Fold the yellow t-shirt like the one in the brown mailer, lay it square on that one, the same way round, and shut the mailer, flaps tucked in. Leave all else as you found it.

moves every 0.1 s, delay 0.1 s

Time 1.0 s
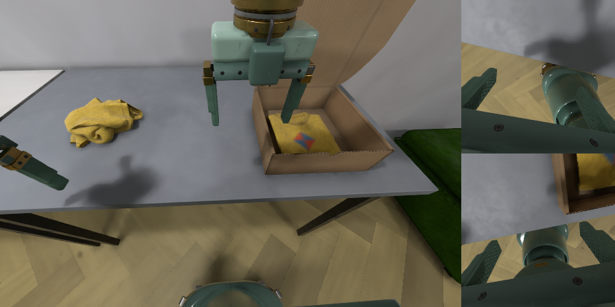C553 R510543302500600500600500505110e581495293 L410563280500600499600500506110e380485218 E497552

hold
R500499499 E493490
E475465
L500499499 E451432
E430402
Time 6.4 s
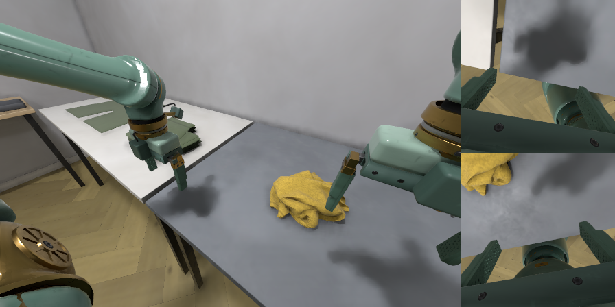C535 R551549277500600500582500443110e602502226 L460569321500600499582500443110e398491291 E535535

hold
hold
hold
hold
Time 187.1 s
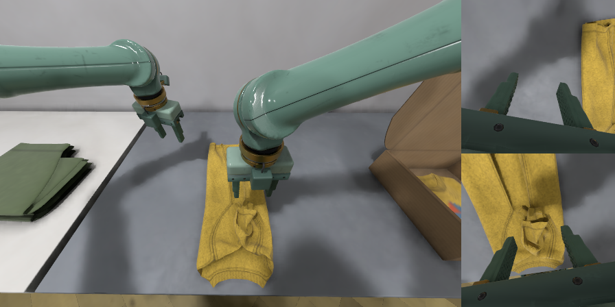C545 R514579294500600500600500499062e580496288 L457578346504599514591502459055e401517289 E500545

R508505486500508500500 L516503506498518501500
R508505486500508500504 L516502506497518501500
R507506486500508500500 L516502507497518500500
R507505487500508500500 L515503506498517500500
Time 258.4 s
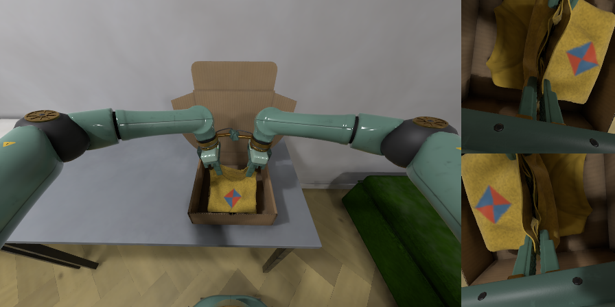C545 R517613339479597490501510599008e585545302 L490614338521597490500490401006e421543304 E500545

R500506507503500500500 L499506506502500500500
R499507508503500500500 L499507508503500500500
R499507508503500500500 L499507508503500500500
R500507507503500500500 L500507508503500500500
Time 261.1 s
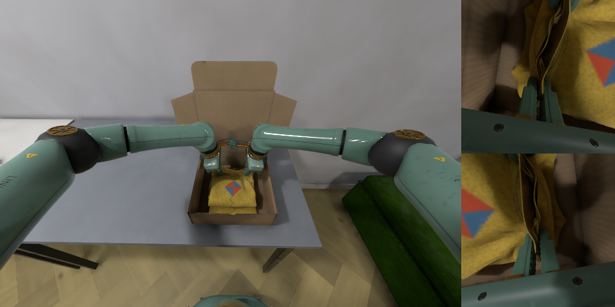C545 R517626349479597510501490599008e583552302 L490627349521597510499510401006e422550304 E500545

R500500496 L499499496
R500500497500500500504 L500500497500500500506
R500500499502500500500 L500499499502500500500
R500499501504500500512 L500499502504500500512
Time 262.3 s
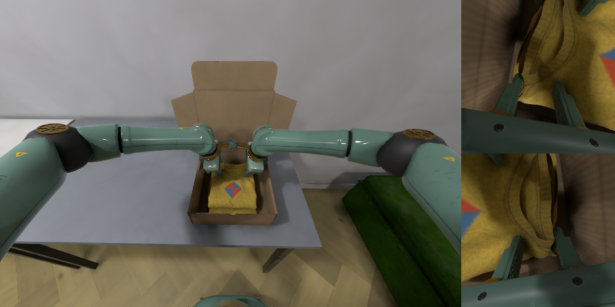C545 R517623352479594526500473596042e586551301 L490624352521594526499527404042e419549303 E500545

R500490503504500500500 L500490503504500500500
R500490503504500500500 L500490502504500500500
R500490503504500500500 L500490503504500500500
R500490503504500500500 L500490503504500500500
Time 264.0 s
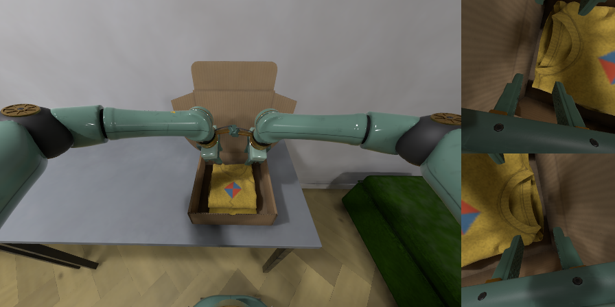C545 R516608353479593530501469595051e589542301 L490609353521593531499532405060e416539303 E500545

R498507478486500500537 L498509479486500500528
R499507478486500500509 L499509480486500500508
R499509483489500500500 L499511484488500500500
R500512488492500500500 L500512488491500500500
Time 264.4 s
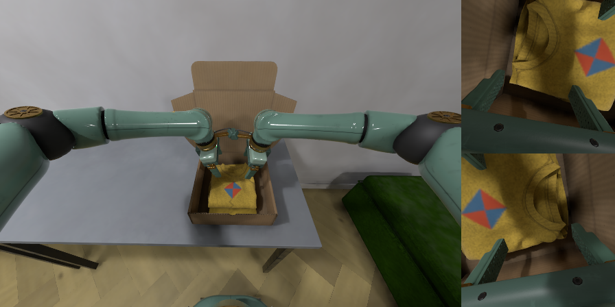C545 R516612345479597513501487599090e588543302 L489613345521597513499513401090e417541303 E500545

R500514490493500500500 L500513491493500500500
R500513491493500500504 L500513491494500500503
R500513491493500500500 L500514491494500500500
R500513491494500500500 L500513492494500500500
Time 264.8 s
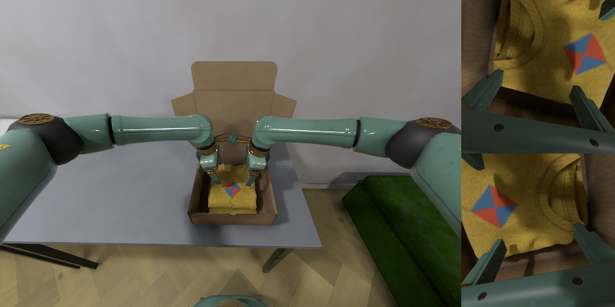C545 R516618341479598502501498600094e586546302 L489620341521598502499502400093e418545303 E500545

R500513495 L500513494
R500513497 L500513498
R500513499 L500513499
R500513499 L500513499
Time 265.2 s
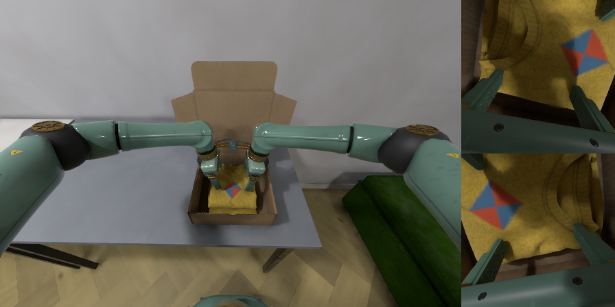C545 R516624340479598500501500600094e585550302 L489626340521598500499500400093e419549303 E500545

R500513499 L499513500
R500512499 L499512499
R500509499 L500509499
R500506499 L500506500
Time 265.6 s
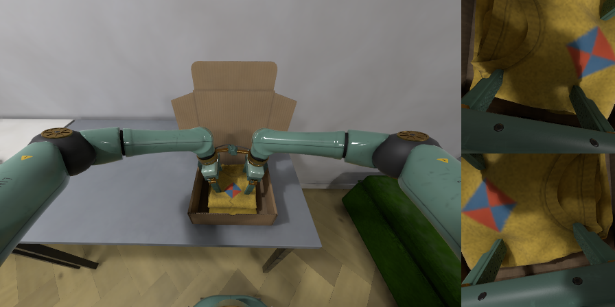C545 R516628340479598501501500600094e585553301 L489630340521598500499500400093e420552303 E500545

R500504499 L500504500
R500505499 L500504499
R500506500 L500505500
R500507500 L500506500
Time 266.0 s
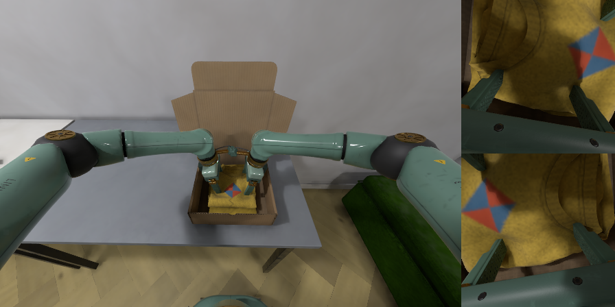C545 R516629340479598501501499600094e584553302 L489631340521598500499500400093e420553303 E500545

R501507499
hold
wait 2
R500503500 L500502500
R500500499 L500500500e500496501
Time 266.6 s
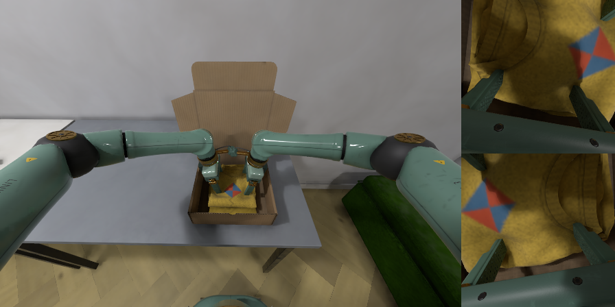C545 R516629340479598501501499600094e584553302 L489631340521598500499500400093e420553303 E500545

R500500498 L500500498
R501501497 L500500497
R500501496 L500501496
R500501495499500500500 L500501495
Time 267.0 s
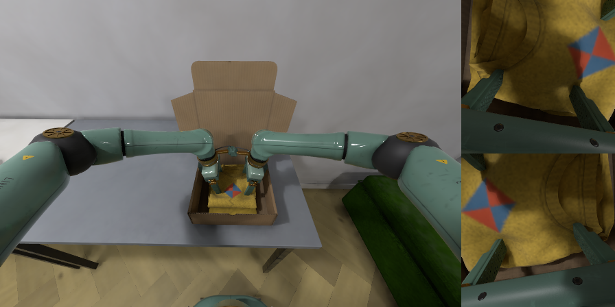C545 R516628339479598501501499600094e585553301 L489631339521598500499500400093e420551303 E500545

R500501495 L500501495
R500501495 L500501496
L500501497
hold
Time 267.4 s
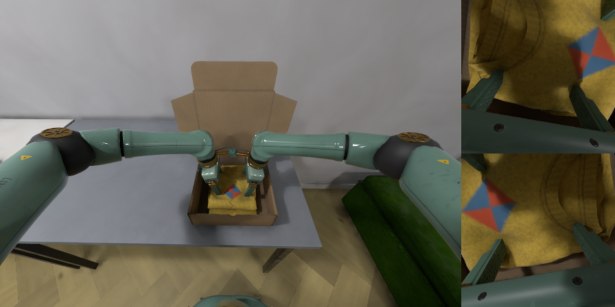C545 R516628338479598500501500600094e585553301 L489631338521598500499500400093e419551303 E500545

R500501498
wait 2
L500500499
R500500499
L500499500
R500499499
R500499498 L500499498
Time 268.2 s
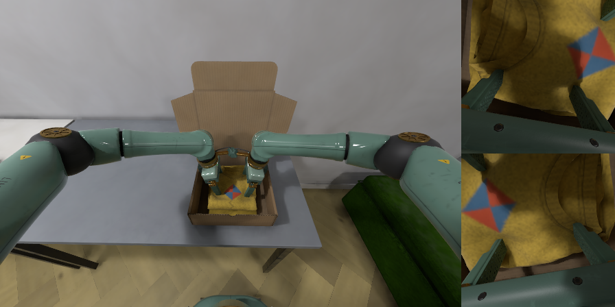C545 R516628337479598500501500600094e585553301 L489630338521598500499500400093e419551303 E500545

R500500497 L500500497
R500500496 L500500496
R500500495 L500500496
R500500495 L500500496
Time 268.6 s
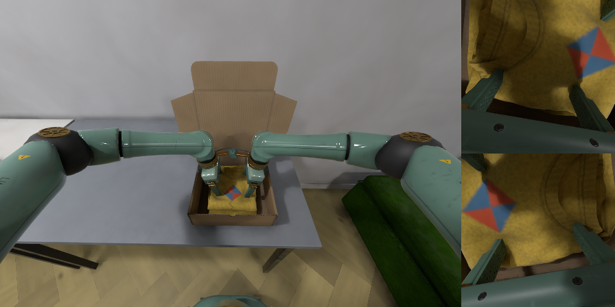C545 R516628336479598500501500600094e586552301 L489630337521598500499500400093e419551303 E500545

R500500496 L500500496
R500500496 L500500496
R500500496 L500500496
hold
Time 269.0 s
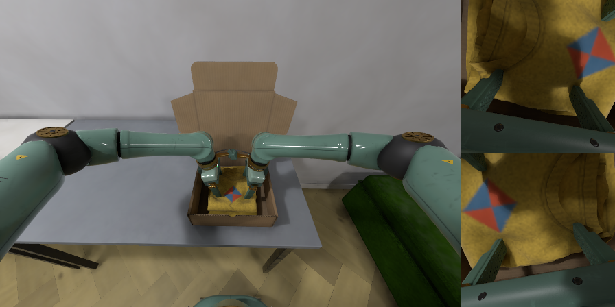C545 R516628335479598500501500600094e587552301 L489630335521598500499500400093e418551302 E500545

hold
L500500499
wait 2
R500494499e500498498 L500494499e499502497
R500485499e500496494 L500485499e498501493
R500477499501500500500e500494491 L500477500e498497490
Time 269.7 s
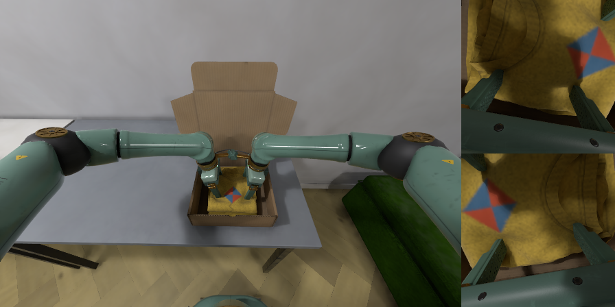C545 R516628335479598500501500600094e587553300 L489630335521598500499500400093e417552301 E500545

R500474499e500492491 L499474499e500493490
R500474499e499490491 L499474499e500491491
R500478500e497491492 L500478500e502492491
R499485500e495493492 L500485500e504495491
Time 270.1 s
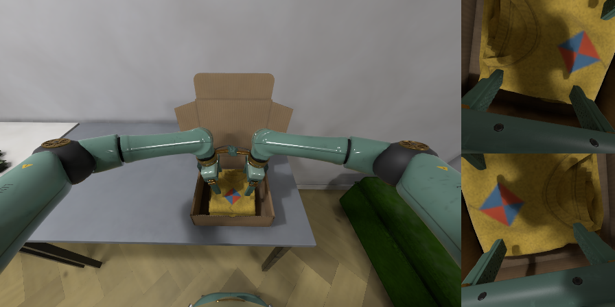C545 R516626339479598501501500600094e587559300 L489628339521598500499500400093e417559301 E500545

Re496500494 Le504502493
R500499500499500500500
hold
R500499501 L500499501
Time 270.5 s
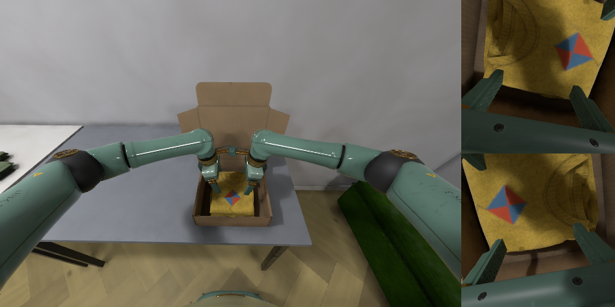C545 R516629340479598500501501600094e585563299 L489631340521598500499500400093e418563300 E500545

R500499499
R501497499501500500494 L500497499500500500495
R504487500 L497487500
R508476501500500500491 L492476501500500500494
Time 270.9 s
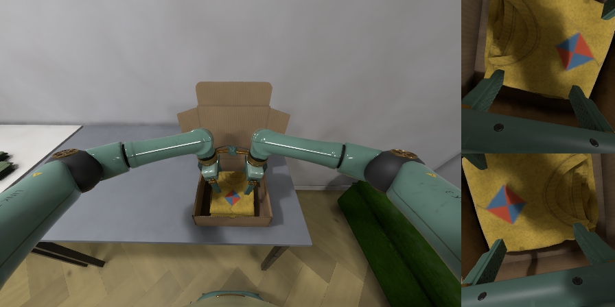C545 R516627340479598500501500600088e587562299 L489629340521598500499500400088e417562301 E500545

R510470501500500500500 L490469501
R509470501500500500494 L490469501500500500495
R510470501 L491469501
R511470502500500499496 L489470502499500500496
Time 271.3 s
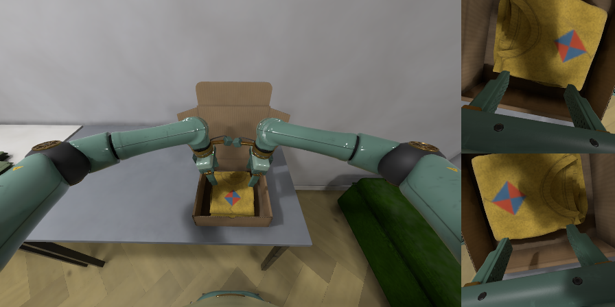C545 R520616341479598501501500600077e591555300 L485618341521598500499501400077e413555301 E500545

R518471505 L482471505
R525472508500500500496 L475472508500500500496
R530473510 L471472510
R530474511500500500496 L471473510500500500496
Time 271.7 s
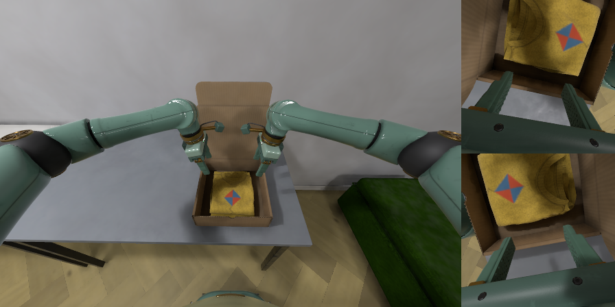C545 R530602343479598501501499600069e598548298 L475604344521598500499500400069e406548299 E500545

R530474511 L471473511
R530473511500500500496 L470473511499500500495
R530473510 L470473510
R529474511 L471474511
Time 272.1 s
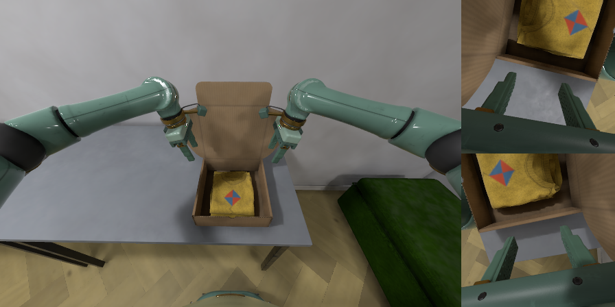C545 R541593348479598501501499600061e604542295 L464594349521598500499500400060e400542297 E500545

R527479514499500499500 L472479515
R526485518498501499496 L474485519499501501497
R525489520 L475488521
R525490520 L476488522
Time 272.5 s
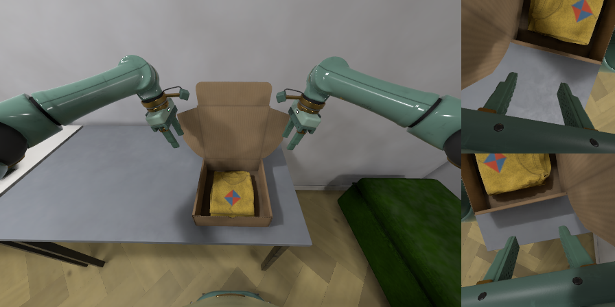C545 R553585354479598500501501600057e604539295 L453586356521598498499498400057e400539297 E500545

R525489519499500500500 L476488521500500500500
R523489519 L477489520499500500500
R514493521 L486493522
R505498523500501499500 L496498524500500500497
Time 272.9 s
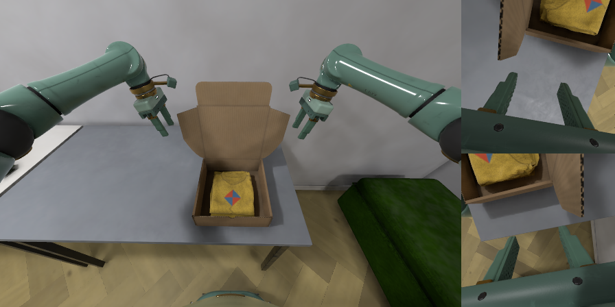C545 R563580364478598498501502600057e599537298 L443582366521598496498497400057e406536300 E500545

R499500523 L502500524501500501497
R498500521 L503501522
R498500513 L502500513
hold
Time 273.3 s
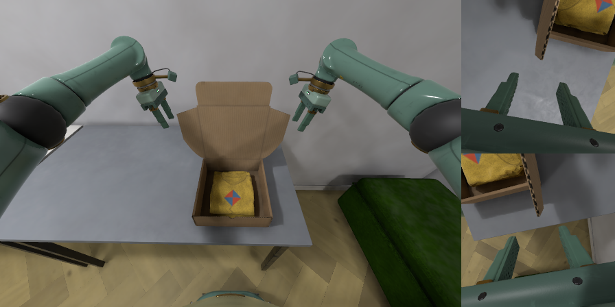C545 R563580371479598498502503600057e588536302 L443582374521598496498497400054e419535305 E500545

hold
hold
R494499500500500500497 L506500500500500500497
R488499500500500500496 L512500499500500500496
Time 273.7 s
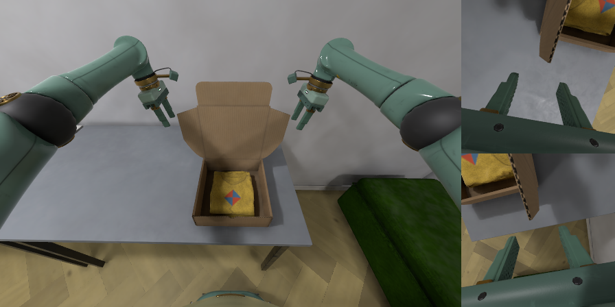C545 R562580372479598498502502600057e588536303 L443582374520598497498498400054e419535305 E500545

R485499500 L516500499
R485499499501500500497 L515499499500500500497
R485499499 L515499499
R485499499500500500497 L514499499500500500497
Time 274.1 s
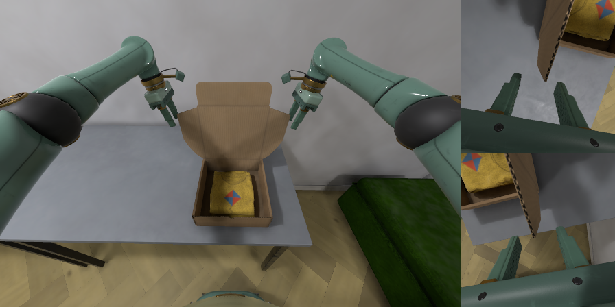C545 R555580372479598499502501600050e585536304 L450582374520598497498497400047e422535306 E500545

R485499499500500500500 L514500498
R485499499500500500497 L514500498501500500497
R485499499 L514499499
R486498499501500500497 L513499499500500499497
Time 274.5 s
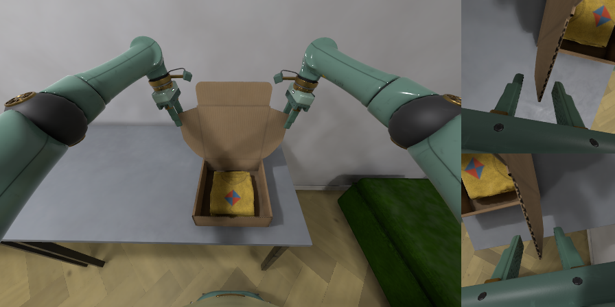C545 R550580372479598499502502600044e582536305 L456582374520598498498498400041e424536306 E500545

R491499499 L509499499
R497499499500500500497 L504500499500500500497
hold
R500499500500500500497 L500499499500500500497
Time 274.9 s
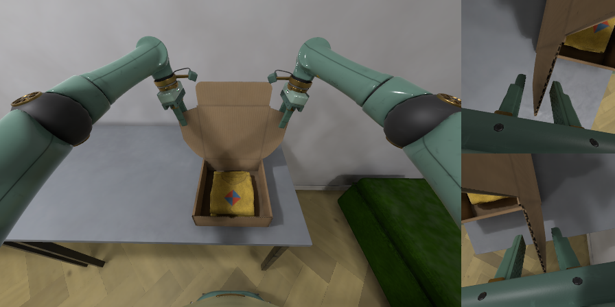C545 R547580372479598499502501600038e581536305 L459582374521598498498498400035e425536306 E500545

hold
R500500499500500500497 L500499500500500500497
hold
R501499499500500500497 L500499499500500500497
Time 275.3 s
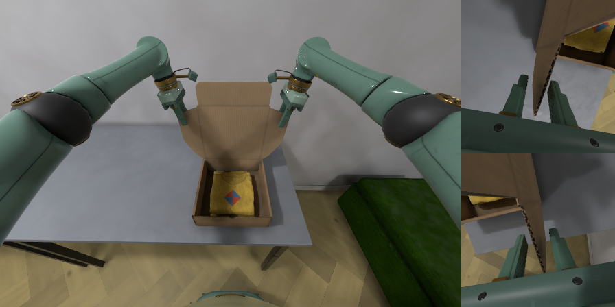C545 R547580372480598499502501600032e581536305 L459582374521598497498498400029e426536306 E500545

hold
R500499500500500500497 L499500499500500500497
hold
R500500499500500500497 L500500500500500500497
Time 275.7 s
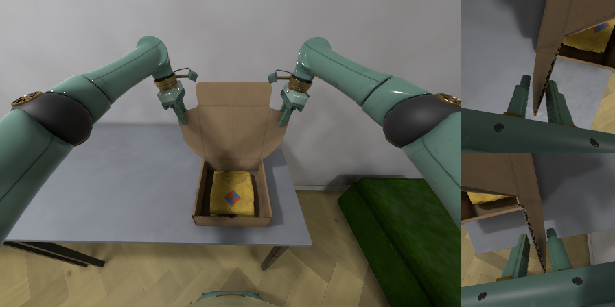C545 R547580372480598499502501600026e581536305 L458582374521598497498498400023e425536306 E500545

hold
R500499499500500500497 L500499499501500500497
hold
R499499500500500500497 L500499499500500500497
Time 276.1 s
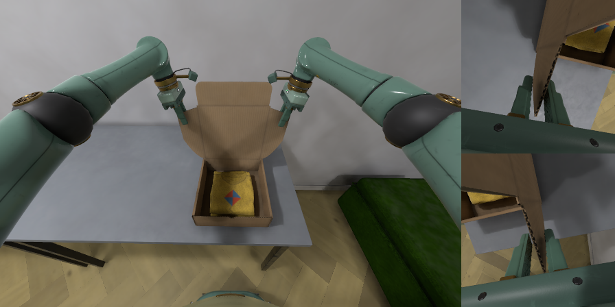C545 R547580372480598499502502600020e581536305 L458582374521598498498498400017e425536306 E500545

hold
R500500499500500500497 L501499499500500500497
hold
R500499499500500500497 L499500499500500500497
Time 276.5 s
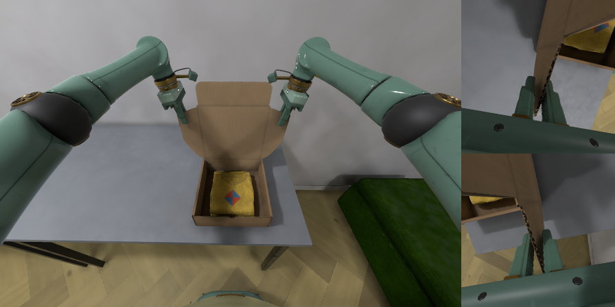C545 R547580372480598499502502600014e581536305 L459582374521598498498498400011e425536306 E500545

hold
R500499500501500500497 L500499500500500500497
hold
R500500499500500500497
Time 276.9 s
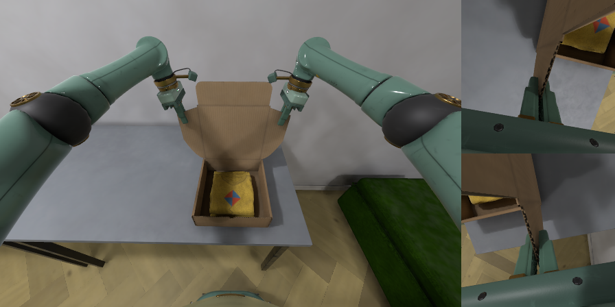C545 R547580372480598500502501600005e581536305 L458582374521598498498498400002e425536306 E500545

hold
L500499499
L500499499500500500508
hold
R500499499500500500508
hold
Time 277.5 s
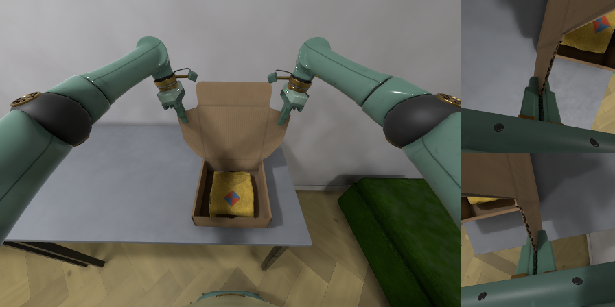C545 R547580372480598500502501600002e582536305 L458582374521598498498498400003e425536306 E500545

hold
hold
hold
R500500495499505500500 L500499496500494500500
R500500492499511500500 L501499493499488500500e483497495
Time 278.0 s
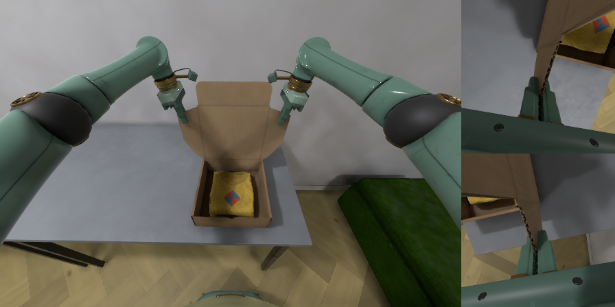C545 R547580372480598500505501600003e583536304 L458582373521598498501498400003e424536306 E500545

R499500490499514500500 L501499491499485500500
R499500490500515500500 L501499491500485500500
R498500491500515500500e515495494 L501499491500485500500
R498500492500515500500 L501499491500485500500
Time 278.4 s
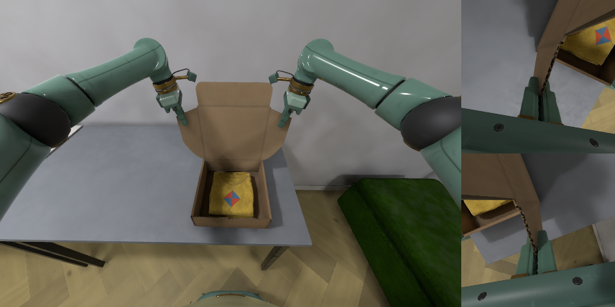C545 R546580368480598505526500597003e590535302 L459582370520598504522499402003e415535304 E500545

R498500492500515500500 L502499492500485500500
R497500492500515500500 L503499492500485500500
R497499492500515500500 L503499492500485500508
R497499492501515500500 L503499492500485500500
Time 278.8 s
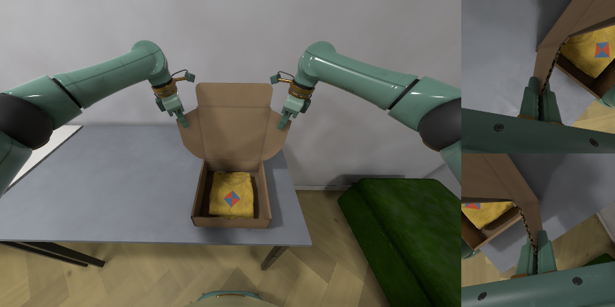C545 R546580365482598510546499589003e594534300 L460582367519598509542500409003e410534302 E500545

R496499492501515500500 L504499492500485500500
R496499492501515501500 L504498492500485500500
R495500492501514501500 L505499492500485500500
R495499493501514500500 L505499493501485499500
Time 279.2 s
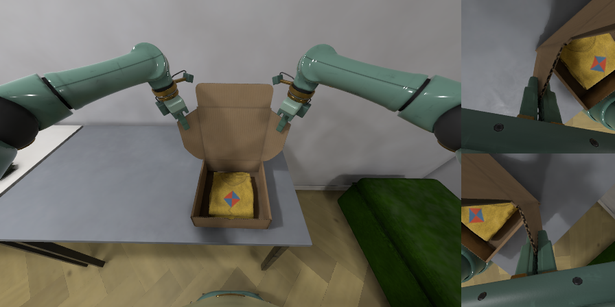C545 R544580362484598515565499576003e598532298 L461582364516598514563501422004e406532300 E500545

R494499494501515500500 L505499493501485499500
R494500494501515500500 L505499493500486499500
R494500494501515500500 L506499494500486499500
R495499494501514500500 L506499494500485499500
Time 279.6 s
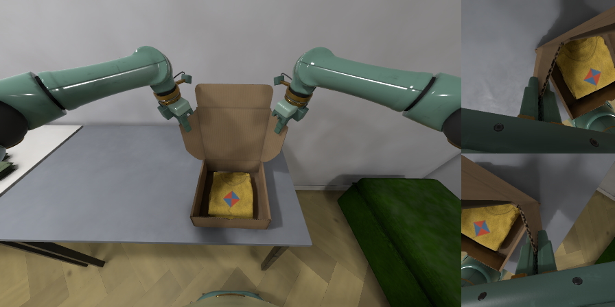C545 R542580360487597519579498561003e599530297 L463582361513597518576501435003e405531299 E500545

R494499494501514501500 L506498494500485499500
R494500495502514501500 L506499494501485499500
R493499495502514500500 L506499495501486499500
R493499496501515500500 L506499495500486499500
